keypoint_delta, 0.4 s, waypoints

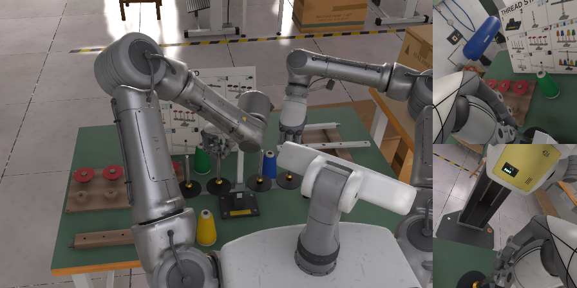R 212 802 947, 0 100 0, -30 0 -95, 0, tips 17 43 134, 26 57 135, 6 58 134, -11 43 67. L 3 803 921, -1 100 0, 81 0 -58, 0, tips 17 -43 134, 25 -55 134, 6 -60 135, -11 -43 68. Base. Camera 1028, -1 64 77, 100 1 0

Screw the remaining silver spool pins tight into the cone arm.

R502500498514499488488500513t501510496i498494498m500497499r500501495 L498499498485500491517501507t500491497i500502499m500506497r500499495 B500500500
